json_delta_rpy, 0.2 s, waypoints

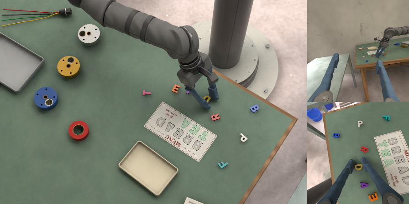R 463 -304 838, 39 23 -89, 50 -86 0, 23. L 415 105 1029, 56 -83 -7, -80 -51 -32, 124. Camera 1026 -619 2265, -39 10 -91, 33 94 -4

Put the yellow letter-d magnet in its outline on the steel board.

{"right": {"position": {"x": 9.9, "y": -18.2, "z": 18.0}, "rotation": {"roll": 0.0, "pitch": 0.0, "yaw": 1.0}, "grip": 0.11}, "left": {"position": {"x": 0.0, "y": -0.1, "z": -0.1}}}
